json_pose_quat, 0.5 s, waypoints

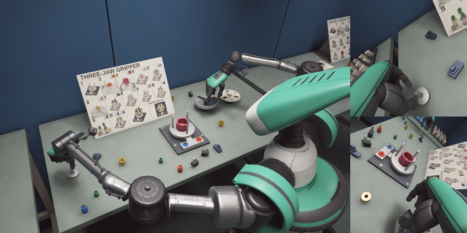R 519 -280 113, -1 0 -100, 38 92 0, 21, tips 15 22 124, 15 71 125, 6 43 74, -10 40 66, -21 39 59. L 727 409 70, 0 -1 -100, -99 12 0, 14, tips 15 -26 124, 15 -67 126, 6 -43 74, -10 -40 66, -22 -39 59. Base. Camera -3 677 840, 49 -61 -62, -77 -64 2
{"right": {"position": [0.519, -0.280, 0.113], "rotation": [0.002, -0.194, -0.981, 0.002], "gripper": 0.021, "thumb": [0.015, 0.022, 0.124], "index": [0.015, 0.071, 0.125], "middle": [0.006, 0.043, 0.074], "ring": [-0.010, 0.040, 0.066], "little": [-0.021, 0.039, 0.059]}, "left": {"position": [0.727, 0.409, 0.070], "rotation": [0.004, 0.664, -0.748, 0.001], "gripper": 0.014, "thumb": [0.015, -0.026, 0.124], "index": [0.015, -0.067, 0.126], "middle": [0.006, -0.043, 0.074], "ring": [-0.010, -0.040, 0.066], "little": [-0.022, -0.039, 0.059]}, "base": [0.000, 0.000, 0.000]}

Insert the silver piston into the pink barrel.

{"left": {"position": [0.728, 0.410, 0.037], "rotation": [0.001, 0.664, -0.748, 0.000], "middle": [0.006, -0.044, 0.074], "little": [-0.021, -0.039, 0.059]}}
